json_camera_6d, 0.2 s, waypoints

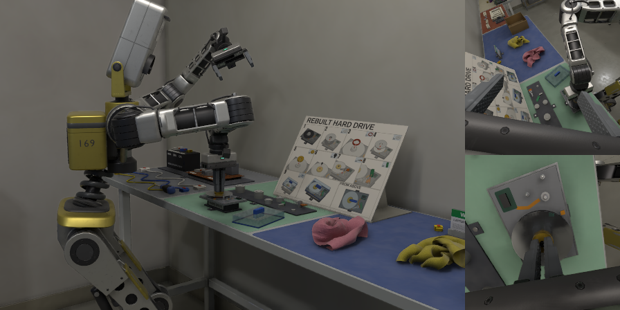R -45 112 1798, 0 99 16, -85 8 -51, 7. L 12 -303 1898, 30 65 -70, -92 40 -2, 110. Base. Camera 1259, 0 -99 -16
{"right": {"position": [-0.045, 0.112, 1.798], "rotation": [0.519, 0.137, -0.844, -0.855, 0.084, -0.512], "gripper": 0.007}, "left": {"position": [0.012, -0.303, 1.898], "rotation": [-0.267, -0.649, -0.713, -0.917, 0.399, -0.020], "gripper": 0.110}, "base": [0.000, 0.000, 0.000]}

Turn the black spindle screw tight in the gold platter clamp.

{"right": {"position": [-0.045, 0.113, 1.798], "rotation": [0.527, 0.136, -0.839, -0.850, 0.085, -0.520], "gripper": 0.015}, "left": {"position": [0.012, -0.303, 1.898], "rotation": [-0.267, -0.649, -0.713, -0.917, 0.399, -0.020], "gripper": 0.110}, "base": [0.000, 0.000, 0.000]}
